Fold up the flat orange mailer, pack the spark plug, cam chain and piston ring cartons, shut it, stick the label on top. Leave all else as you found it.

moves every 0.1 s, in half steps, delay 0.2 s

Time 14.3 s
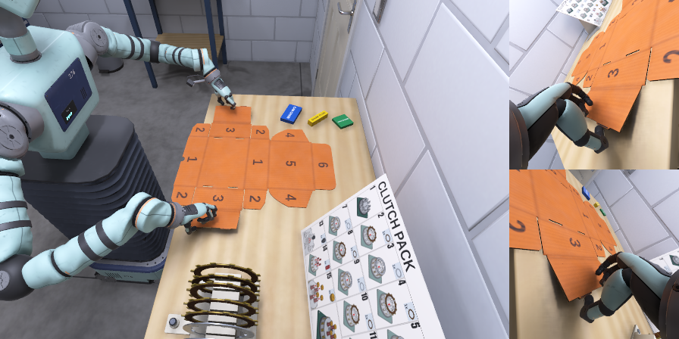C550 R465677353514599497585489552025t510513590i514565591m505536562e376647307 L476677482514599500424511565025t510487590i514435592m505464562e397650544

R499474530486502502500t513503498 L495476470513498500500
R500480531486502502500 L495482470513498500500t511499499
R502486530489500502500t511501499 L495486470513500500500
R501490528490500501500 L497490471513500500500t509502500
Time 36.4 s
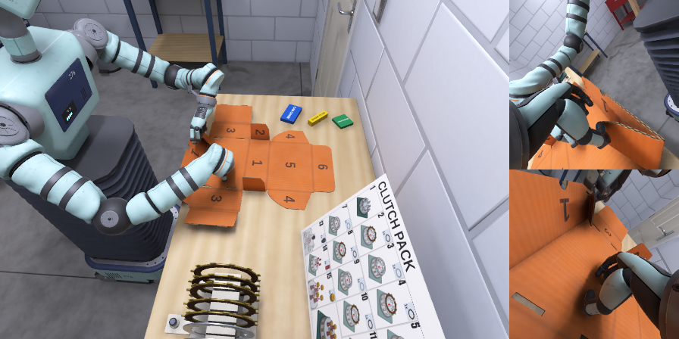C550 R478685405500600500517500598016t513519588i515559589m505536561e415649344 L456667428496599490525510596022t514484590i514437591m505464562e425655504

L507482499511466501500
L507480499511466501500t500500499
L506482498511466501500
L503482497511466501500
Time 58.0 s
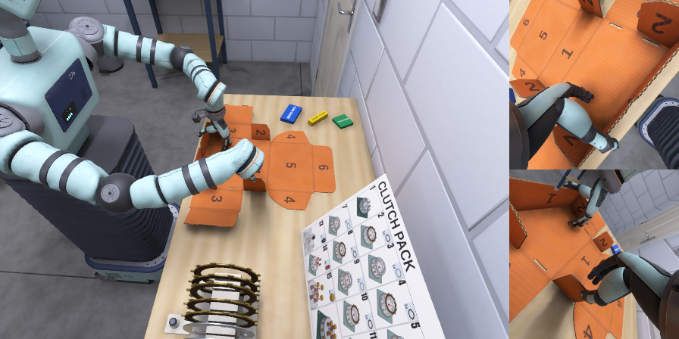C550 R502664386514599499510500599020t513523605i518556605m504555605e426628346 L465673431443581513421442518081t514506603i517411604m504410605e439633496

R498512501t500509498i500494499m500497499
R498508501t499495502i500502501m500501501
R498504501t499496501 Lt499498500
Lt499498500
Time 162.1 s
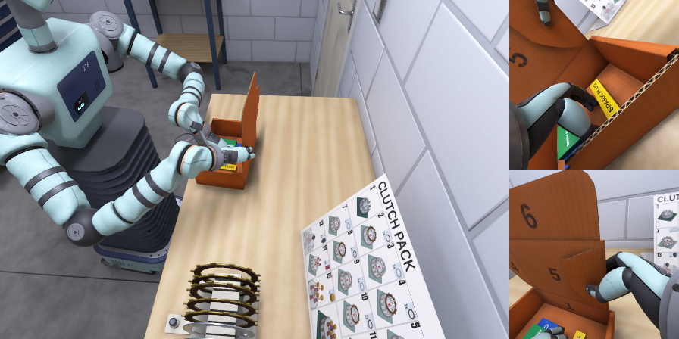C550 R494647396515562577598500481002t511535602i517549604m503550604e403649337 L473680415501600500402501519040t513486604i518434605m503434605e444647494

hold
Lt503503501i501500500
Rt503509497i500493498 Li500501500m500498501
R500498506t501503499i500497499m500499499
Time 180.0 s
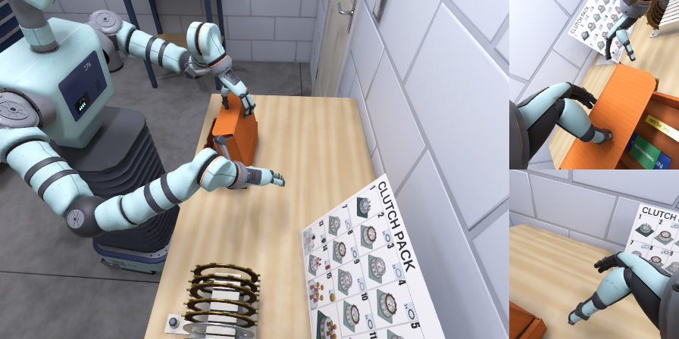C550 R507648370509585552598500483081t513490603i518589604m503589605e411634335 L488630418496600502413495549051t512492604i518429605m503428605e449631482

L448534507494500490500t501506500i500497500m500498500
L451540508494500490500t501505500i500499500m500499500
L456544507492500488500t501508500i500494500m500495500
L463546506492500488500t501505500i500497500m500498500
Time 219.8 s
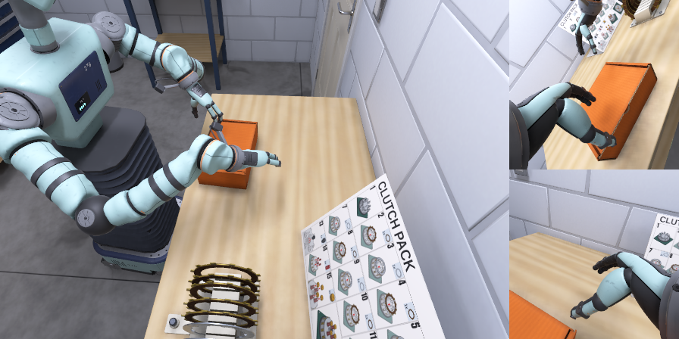C550 R504647385514583553599491487072t513498605i518580605m503584605e411639339 L465648433500600500413500549069t513501604i517421605m504420605e443648503

R423464437477490483500t500507500i500489500m500488500 L529498596e469518566
R423464437477492483500t500507500i500495500m500488500 L532500596e468516561
R423466437477492483500t500505500i500496500m500495500 L531500597e464516557
R423466437477490485500m500496500 L524494598499502496500e459518554
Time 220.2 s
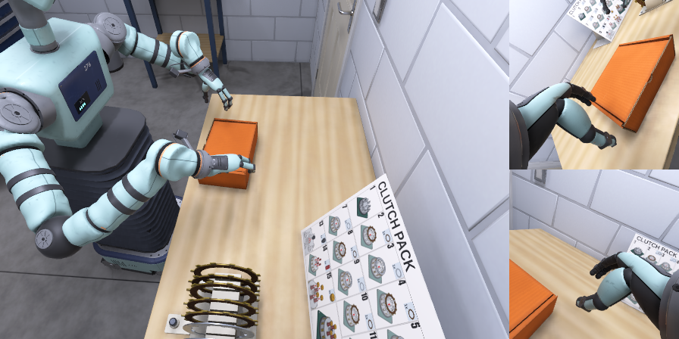C550 R489640371523589539597476497044t513511605i518566605m503570605e397637325 L471649454500600499413501549069t513501604i517421605m504420605e438652519

R421466436477490485500i500497500m500499500 L515486598495504491500e452522549
R421466436477490483500t501508499i500493499m500496499 L502478598493506485500e446528544
R421466436477490483500t500501500i500498500m500499500 L491470597489506481500e442530539
R421466436477492483500i500501500 L483462594487508479500e442526537
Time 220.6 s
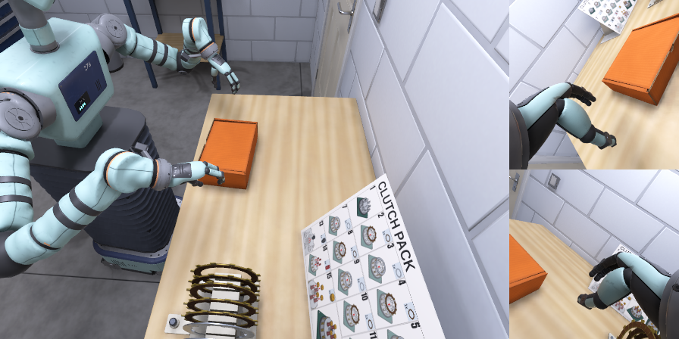C550 R472634357533591526593464508036t513515605i518563605m503564605e378632314 L477647475505600496414506551069t513501604i517421605m504420605e429656532

R424466439479492484500 L476456592487508479500e446518533
R429468442484494490500e421496497 L475454590487508479500e451516526
R440474449490496495500i500501500 L475456587489508481500e459512522
R466484469 L477460580490506485500e467504523
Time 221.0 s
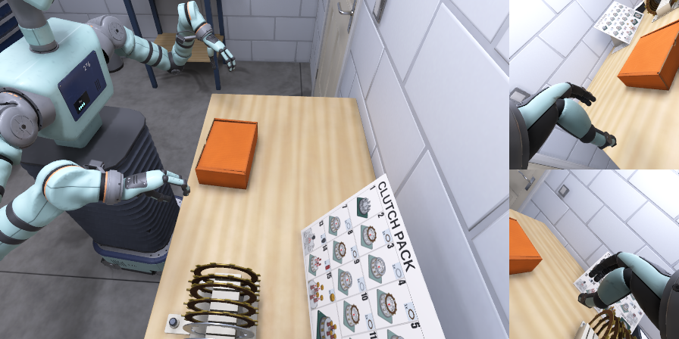C550 R456627343543589513587455520034t513516605i518562605m503563605e356628309 L473639496520597485420525554069t513501604i517421605m504420605e416661540

R488492489 L480466569492506488500e474498522
L488480542496504493500
hold
L497496500
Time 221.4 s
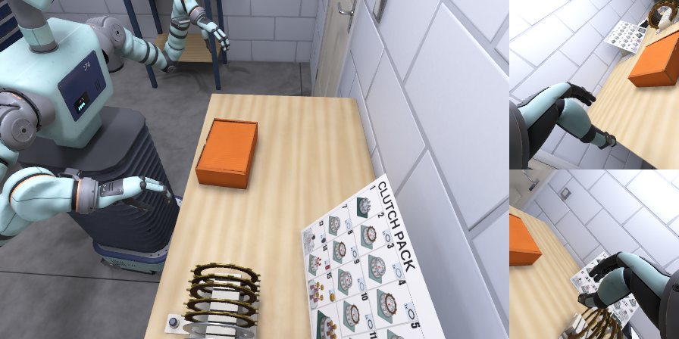C550 R450624338544589512586454523035t513516605i518563605m503563605e348629310 L469631511530593477426537556069t513501604i517421605m504420605e408662546

hold
hold
L498498501 B502495501
B506486503
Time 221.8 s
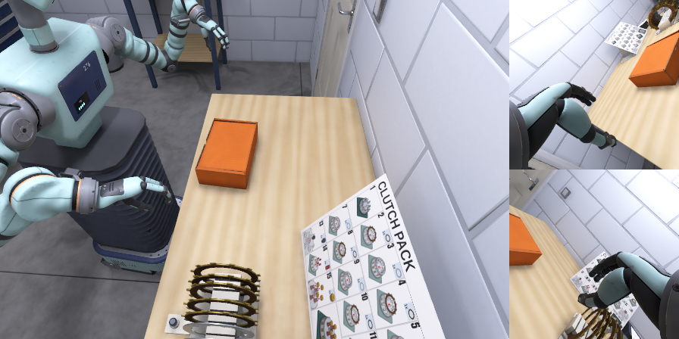C550 R450624337544589512586455523035t513516605i518563605m503563605e348629309 L469630512530593477426538556069t513501604i517421605m504420605e407662546

B511475504
B516466506
B519458507
B522451509
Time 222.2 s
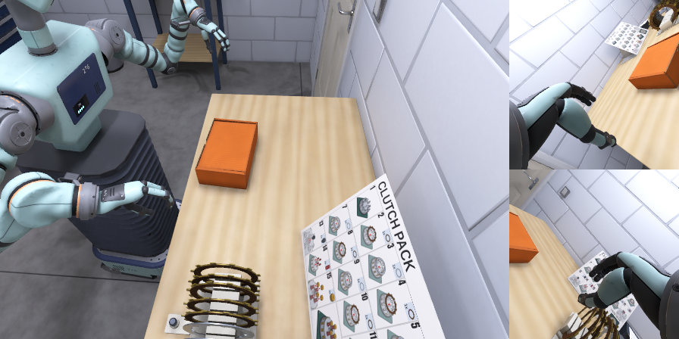C550 R453623332544589511586455524035t513516605i518563605m503563605e350629303 L470631506530593477426538555069t513501604i517421605m504420605e408662540

B525446510
B527443510
B527441510
B527440511
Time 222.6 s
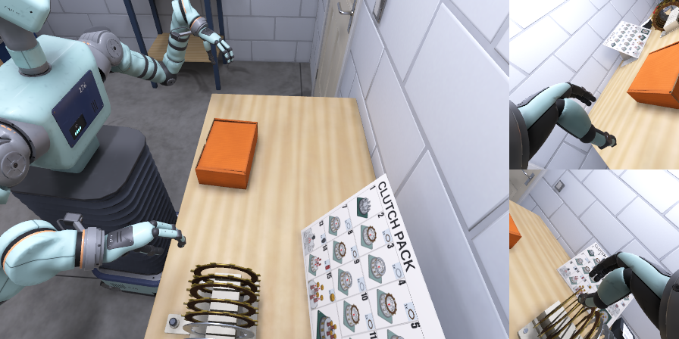C550 R462624310544589513585455526035t513516605i518563605m503563605e360629281 L475631485531593478424538553069t513501604i517421605m504420605e411662520

B527441511
B526445510
B523450509
B520456508
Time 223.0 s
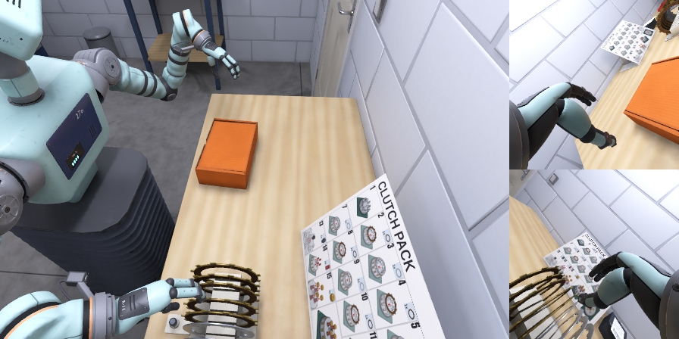C550 R474624285543589515584455528035t513516605i518563605m503563605e372628254 L480630461532593480423537551069t513501604i517421605m504420605e416662494

B516464507
R495494507 B512473505
B508483503
B504493501
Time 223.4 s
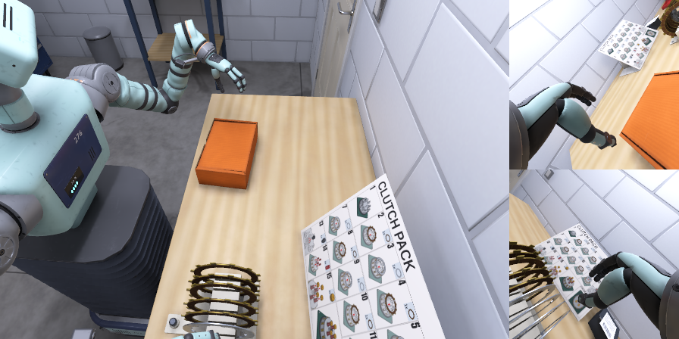C550 R482625269543589516584455530035t513516605i518563605m503563605e382628234 L485630444532593481421537549069t513501604i517421605m504420605e420662475

hold
hold
hold
hold
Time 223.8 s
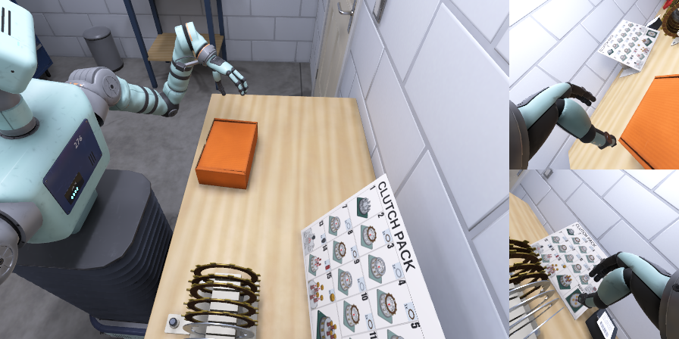C550 R484624267543589516584455531035t513516605i518563605m503563605e385628229 L486631442532593480421538549069t513501604i517421605m504420605e421662470

hold
hold
hold
hold
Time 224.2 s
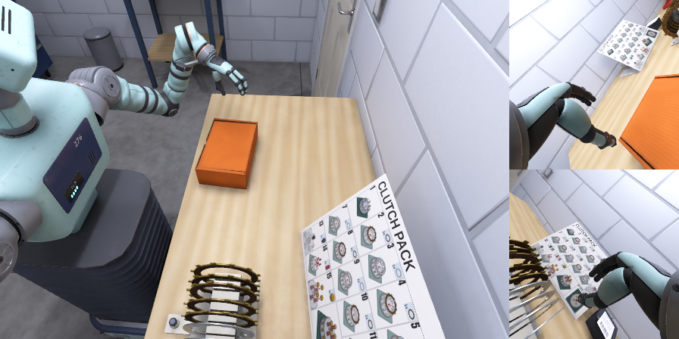C550 R484624266543589516584455531035t513516605i518563605m503563605e385629229 L486631442532593481421537549069t513501604i517421605m504420605e421662470

R512498487500510500500
R531500468500518500500
R549502450500522500500
R560504438500522500500
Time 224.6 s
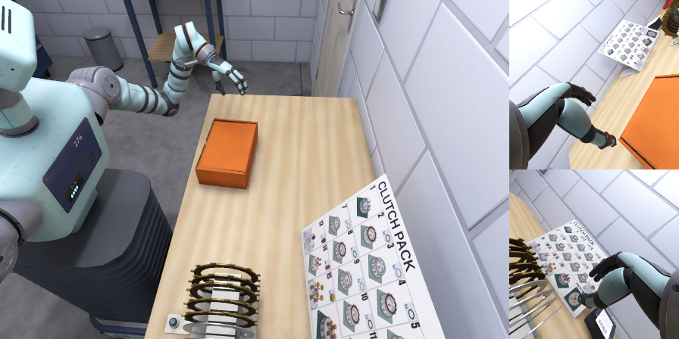C550 R486624264543589514585455527035t513516605i518563605m503563605e385628229 L486631442532593480421538549069t513501604i517421605m504420605e421662470

R565504434499522498500
R566504433499522498500e552508508
R568504431499524498500e557510512
R568504431499524498500
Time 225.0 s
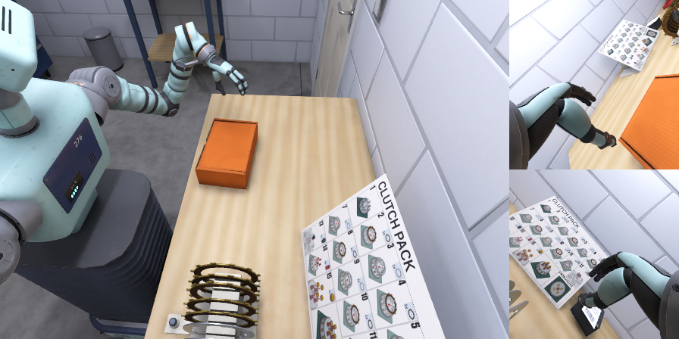C550 R499626251545589507588455513035t513516605i518563605m503563605e392626229 L486631442532593480421538549069t513501604i517421605m504420605e421662470

R566504433499522498500
R567508434499522498500
R566518436499524498500
R560532441499524498500
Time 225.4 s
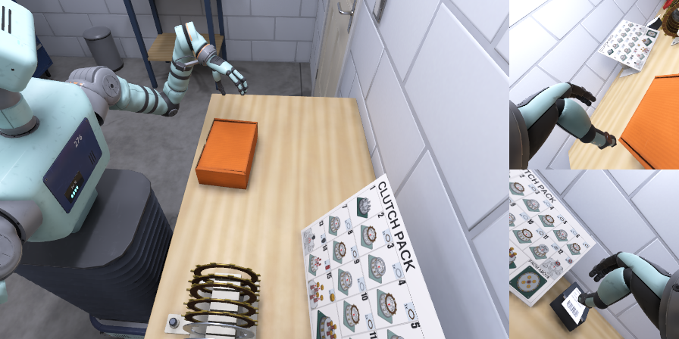C550 R515628235545589499589455498035t513516605i518563605m503563605e405627232 L486631442532593480421538549069t513501604i517421605m504420605e421662470

R541556459499524498500
R523574478499522498500
R508572491499516498500
R499558498
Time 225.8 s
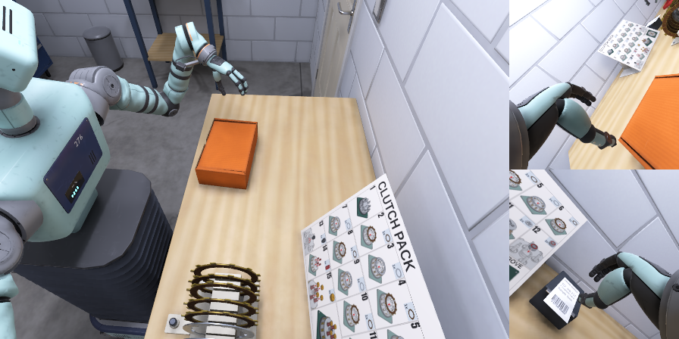C550 R526638224544589492588455483035t513516605i518563605m503563605e416630237 L486631442532593480421538549069t513501604i517421605m504420605e421662470

R497530503
R498508501500502500500
hold
hold
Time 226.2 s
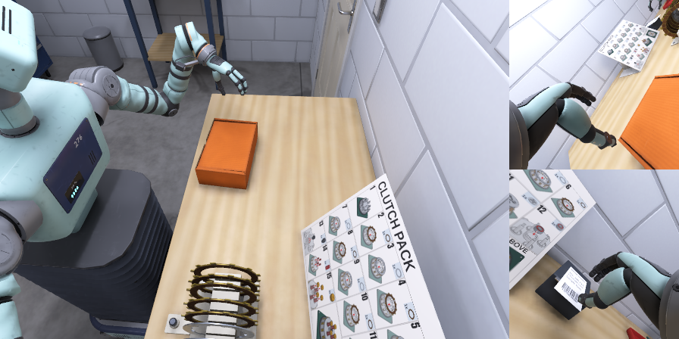C550 R527648223544589489586454478035t513516605i518563605m503563605e416637239 L486631442532593480421538549069t513501604i517421605m504420605e421662470

R503514500
R506534498
R512550495
R517556496
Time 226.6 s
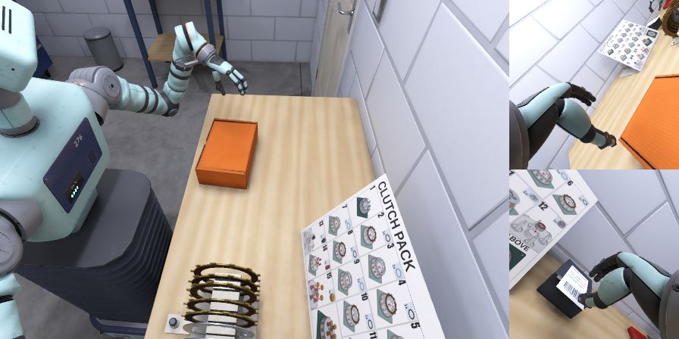C550 R528651223544589489586455478035t513516605i518563605m503563605e416638239 L486631442532593480421538549069t513501604i517421605m504420605e421662470

R522544495500502500500
R525526495
R520508496
R515496495t500502500i500498500m500498500
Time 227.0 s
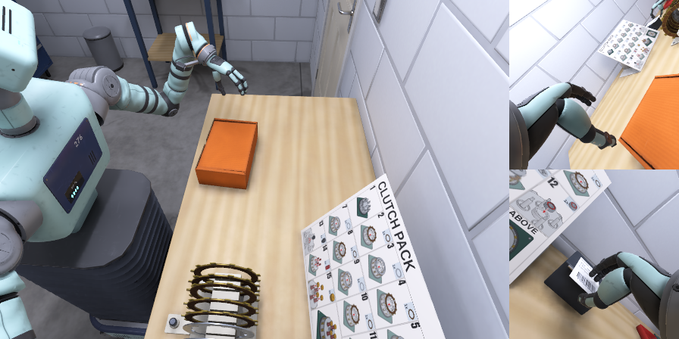C550 R532662222544589489586455477035t513516605i518563605m503563605e420642243 L486631442532593480421538549069t513501604i517421605m504420605e421662470

R507488496t500504500
R503486500t500502500
R498488501t500502500i500499500
R498488501t500506499i500496500m500498500
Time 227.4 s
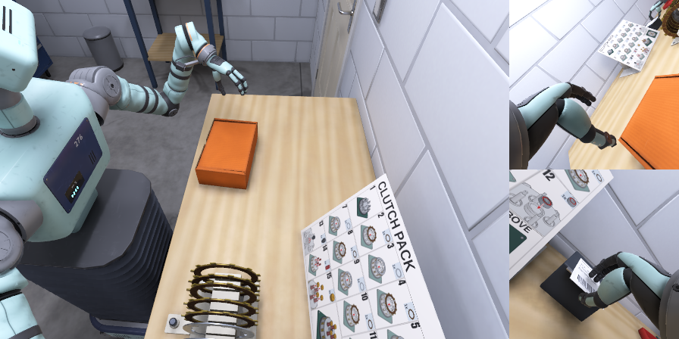C550 R535662221544589489586455477031t513518605i518561605m503562605e424640245 L486631442532593480421538549069t513501604i517421605m504420605e421662470

R497488500t500503500m500496500
R497490500t500503500i500498500m500498500
Rt500500501i500499500m500498500
R498492501t500503500i500496500m500495500
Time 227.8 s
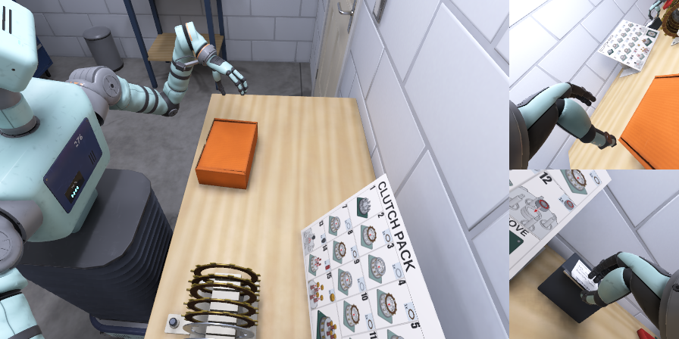C550 R535660221544589489586455477024t513522604i517558605m503559605e424640245 L486631442532593480421538549069t513501604i517421605m504420605e421662470

Rt500503499i500497499m500498499
R497492500t500502500i500499500m500498500
Rt500501500i500499500
Rt500505499i500497500m500498500
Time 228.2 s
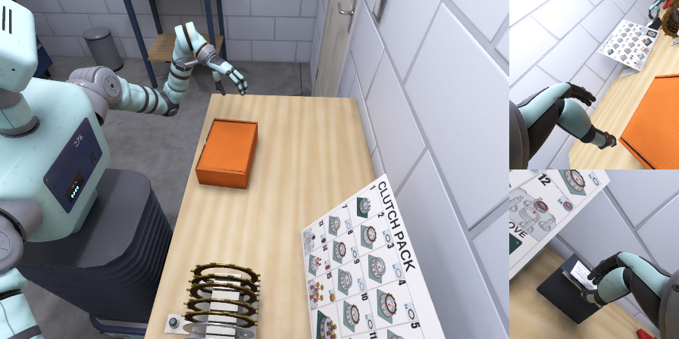C550 R536660221544589489586455477019t513524604i517555605m503556605e424639245 L486631442532593480421538549069t513501604i517421605m504420605e421662470

Rt500503500i500497500m500496500
Rt500504500i500496500m500495500
Ri500497500m500496500
Rt499503500i500496500m500495500
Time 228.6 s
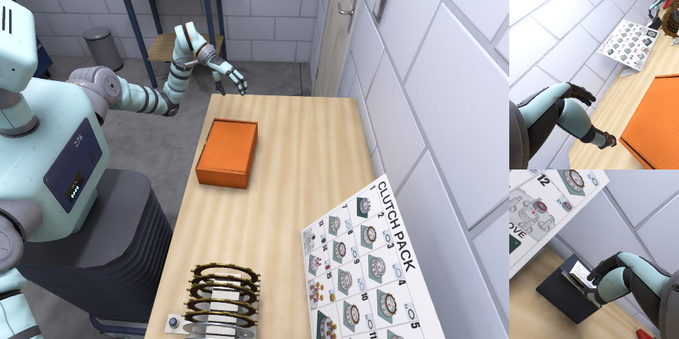C550 R535659221544589489586455477013t513527604i517553605m503553605e424639245 L486631442532593480421538549069t513501604i517421605m504420605e421662470

Rt499504500i500496500m500495500
Ri500496500m500495500
Rt500504500i500496500m500495500
Rt500504500i500496500m500495500
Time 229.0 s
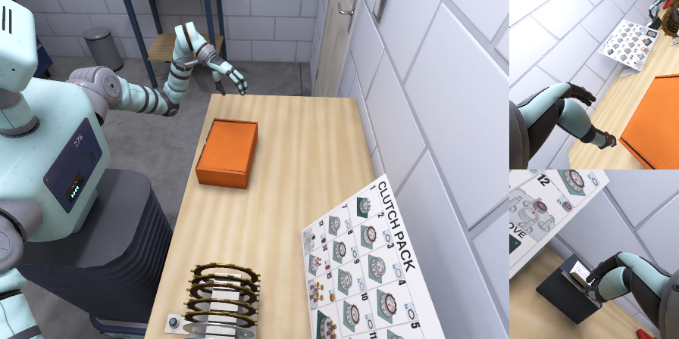C550 R535659221544589489586455477005t513530604i517548605m503548605e424639245 L486631442532593480421538549069t513501604i517421605m504420605e421662470

Rt500504500i500496500m500496500
Rt500503500m500499500
R498498501t501505498i500498499m500498499
Rt501509497i500496498m500497498
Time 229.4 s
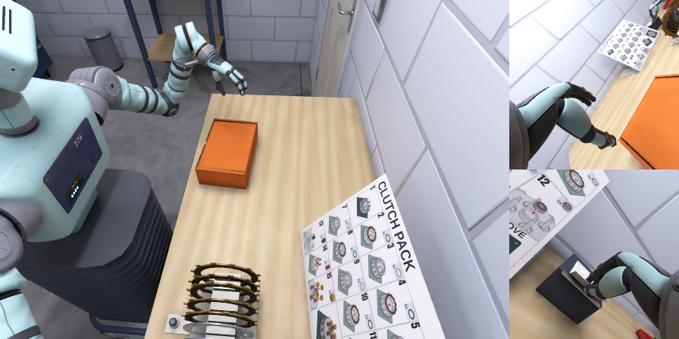C550 R535659221544589489586455477000t512533605i518545606m503544606e424639245 L486631442532593480421538549069t513501604i517421605m504420605e421662470

Rt501511495i500495497m501496497
Rt501510496
Rt501510496i499494498m501494498
R498492501
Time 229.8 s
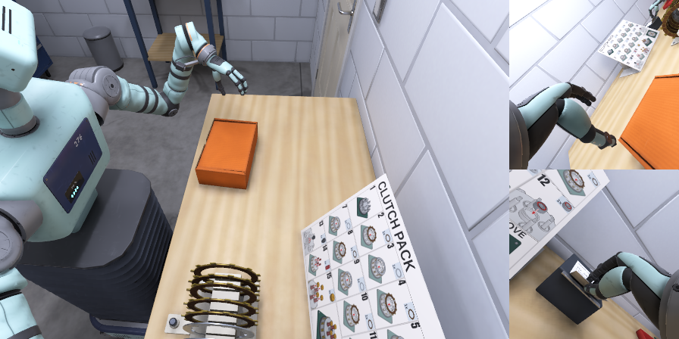C550 R535659221544589489586455477000t513534604i518544605m503544605e424639245 L486631442532593480421538549069t513501604i517421605m504420605e421662470

R501484502
R503474500
R504462499
R507450499
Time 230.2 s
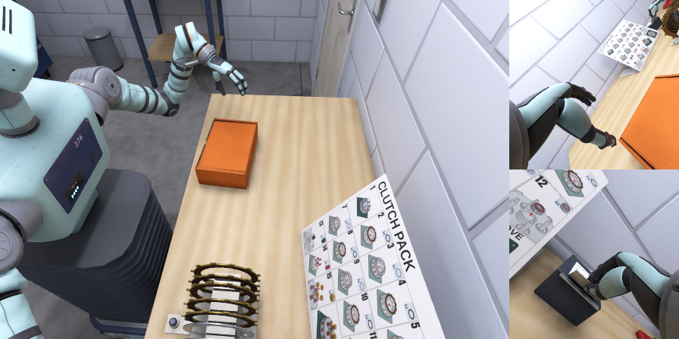C550 R536658221544589489586455477000t512534604i517543605m504544606e425639245 L486631442532593480421538549069t513501604i517421605m504420605e421662470

R507440499
R501430502
R494420502
R491410502499500498500
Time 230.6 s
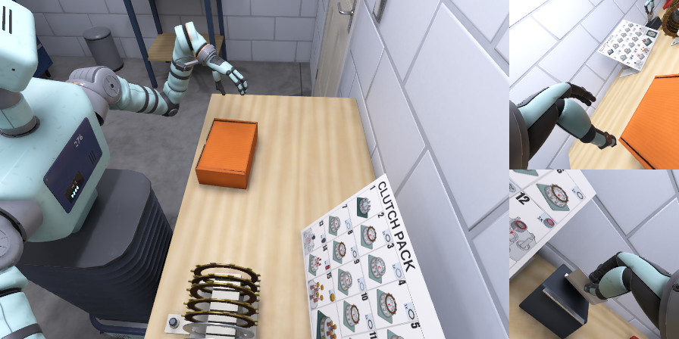C550 R538647220544589489586455477000t513535604i517544605m504543606e428634245 L486631442532593480421538549069t513501604i517421605m504420605e421662470

R493400501498498494500
R494394505498496491500
R492394512498496491500
R488402532499496493500
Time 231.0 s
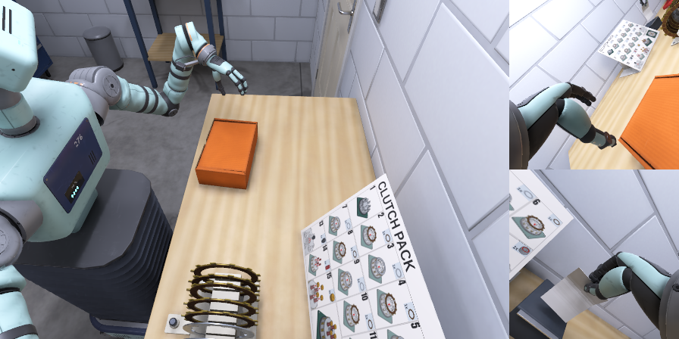C550 R537627221546588488585452478000t513535604i517544605m504543606e429626243 L486631442532593480421538549069t513501604i517421605m504420605e421662470

R479416558501496492500
R470438579499496490500
R466458590498496491500
R465472598499494493500
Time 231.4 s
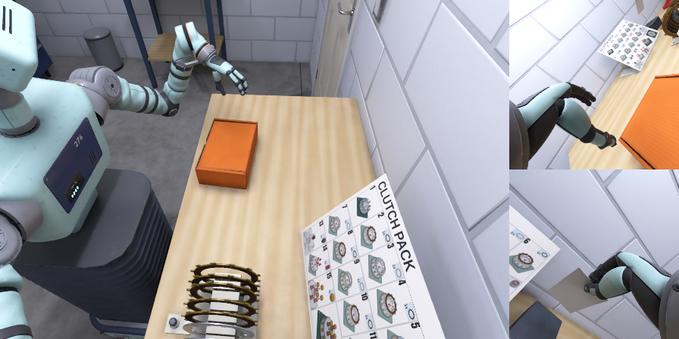C550 R534608230552585489583447481000t513535604i517544605m504543606e429620241 L486631442532593480421538549069t513501604i517421605m504420605e421662470

R465476601501494492500
R465476601501496492500
R465476601499496493500
R465476601499494493500
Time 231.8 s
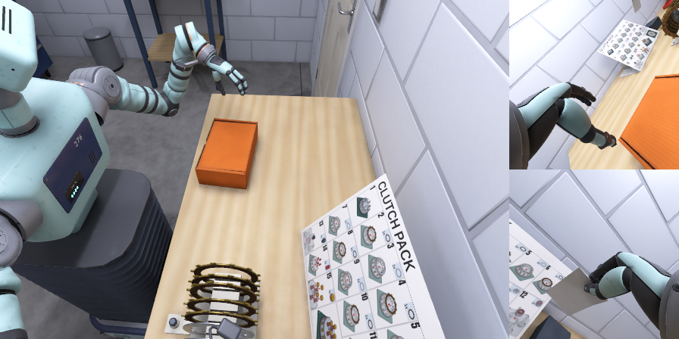C550 R527601251558581489579441484000t513535604i517544605m504543606e426622239 L486631442532593480421538549069t513501604i517421605m504420605e421662470

R464476602499494493500
R462476601499496493500
R464476599499496493500
R465474601499494493500
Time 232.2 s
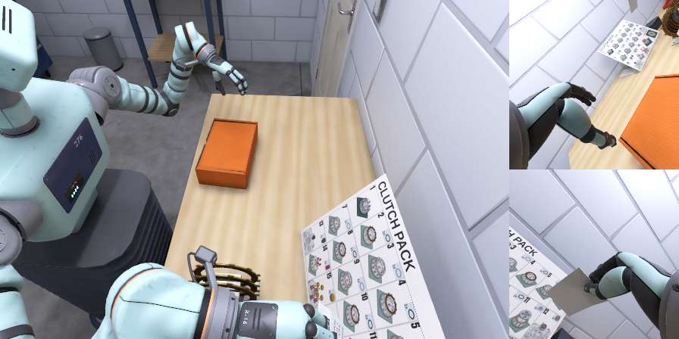C550 R520596273563577490576436487000t513535604i517544605m504543606e429623242 L486631442532593480421538549069t513501604i517421605m504420605e421662470

R467474600499494493500
R465474598499494493500
R463474598499496493500
R464474599501496492500
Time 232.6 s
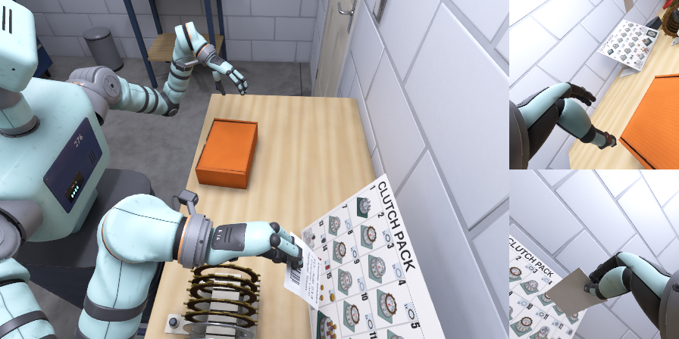C550 R513591295568573491573432491000t513535604i517544605m504543606e438622248 L486631442532593480421538549069t513501604i517421605m504420605e421662470

R465474598501496492500
R464476597499496493500
R463474598498496494500
R466474592499496496500
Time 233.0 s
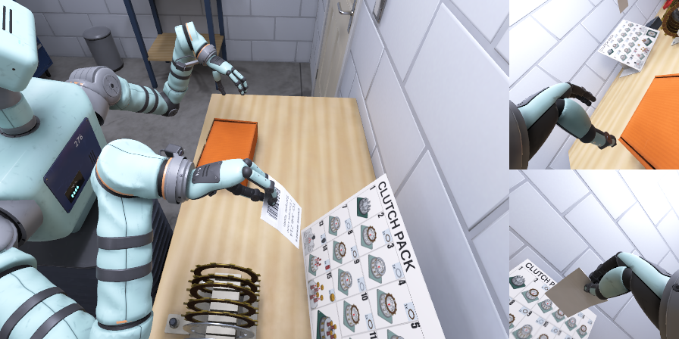C550 R506586317572569493568427493000t513535604i517544605m504543606e449619261 L486631442532593480421538549069t513501604i517421605m504420605e421662470

R469476584
R477482562
R487490527
hold
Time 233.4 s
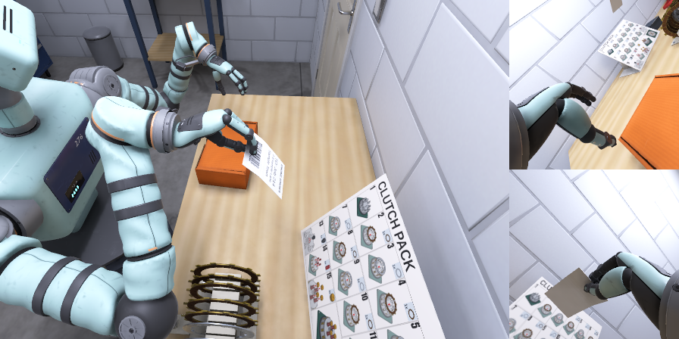C550 R500581337574567494567426495000t513535604i517544605m504543606e460616281 L486631443532593480421538549069t513501604i517421605m504420605e421662470

hold
hold
hold
hold
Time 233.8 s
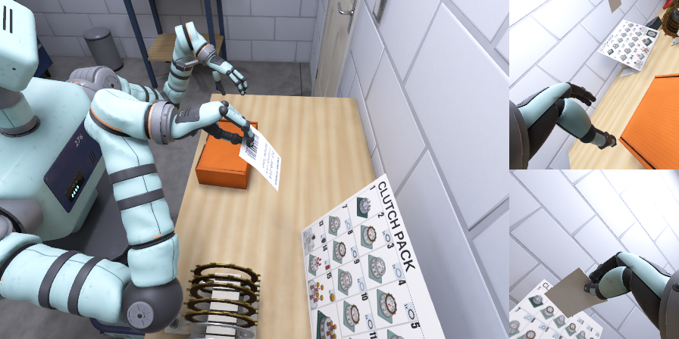C550 R499581338574567494567426495000t513535604i517544605m504543606e461616286 L486631442532593480421538549069t513501604i517421605m504420605e421662470

B498505499
B494515497
Rt501508497i500494497m500495496 B489525495
B485534494
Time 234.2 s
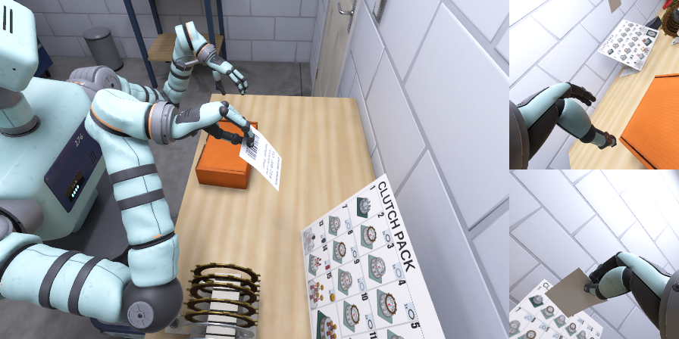C550 R499581339574567494567426494000t513535604i517544605m504543606e461616287 L486631443532593481421537549069t513501604i517421605m504420605e421662471

B482543493
B479550492
B476555491
B475558490
